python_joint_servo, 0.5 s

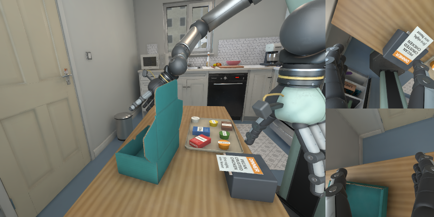R joints 50 48 -83 91 -15 -56 -142, 655 -301 160, 68 -22 -70, -51 -83 -24, 126, tips 0 -75 145, 23 74 147, 0 74 147, -23 74 147. L joints 3 5 -18 107 17 -109 92, 456 163 158, 0 0 -100, 0 -100 0, 126, tips 0 76 145, 23 -74 147, 0 -74 147, -23 -74 147. Torso joints 829. Base. Camera 762 340 359, -30 -90 -32, -94 33 -4
right.servo_j([0.865, 0.834, -1.457, 1.595, -0.267, -0.975, -2.471])
right.gripper.move(0.126)
right.move_thumb(0.000, -0.075, 0.145)
right.move_index(0.023, 0.074, 0.147)
right.move_middle(0.000, 0.074, 0.147)
right.move_ring(-0.023, 0.074, 0.147)
left.servo_j([0.052, 0.081, -0.309, 1.864, 0.288, -1.902, 1.602])
left.gripper.move(0.126)
left.move_thumb(0.000, 0.076, 0.145)
left.move_index(0.023, -0.074, 0.147)
left.move_middle(0.000, -0.074, 0.147)
left.move_ring(-0.023, -0.074, 0.147)
torso.move(0.829)
base.move(0.000, 0.000, 0.000)

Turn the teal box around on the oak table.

right.servo_j([0.825, 0.749, -1.178, 1.493, -0.850, -0.852, -2.208])
right.gripper.move(0.098)
right.move_thumb(0.000, -0.059, 0.145)
right.move_index(0.023, 0.054, 0.147)
right.move_middle(0.000, 0.054, 0.147)
right.move_ring(-0.023, 0.054, 0.147)
